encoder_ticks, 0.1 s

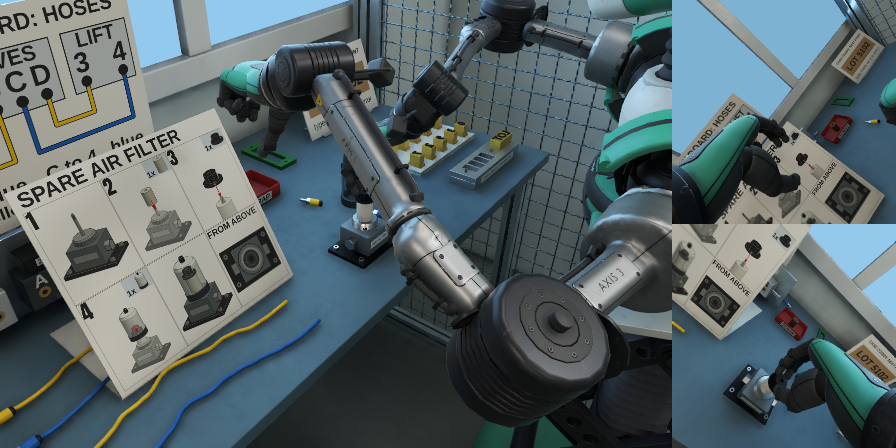R joints 107 17 -93 109 60 -92 98, 469 55 121, 3 1 -100, 99 -11 2, 14, tips 15 33 124, 24 62 125, 5 63 125, -10 43 56, -22 42 51. L joints 93 73 -60 110 91 -53 -3, 559 233 291, 41 -13 -90, -70 59 -40, 50, tips 15 -14 125, 23 -79 126, 6 -79 125, -10 -40 66, -21 -39 59. Torso joints 229. Base. Camera 159 839 627, 35 -75 -56, -91 -42 -1
3266,2242,988,3285,2727,1005,3168,14,15,33,124,24,62,125,5,63,125,-10,43,56,-22,42,51,3107,2877,1366,3295,3081,1443,2015,50,15,-14,125,23,-79,126,6,-79,125,-10,-40,66,-21,-39,59,229,0,0,2048

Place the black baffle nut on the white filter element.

3267,2159,985,3201,2767,874,3337,0,17,51,117,22,52,122,5,52,121,-10,43,56,-22,42,51,3105,2877,1365,3297,3079,1445,2016,50,15,-14,125,23,-79,126,6,-79,125,-10,-40,65,-22,-40,59,230,0,0,2048
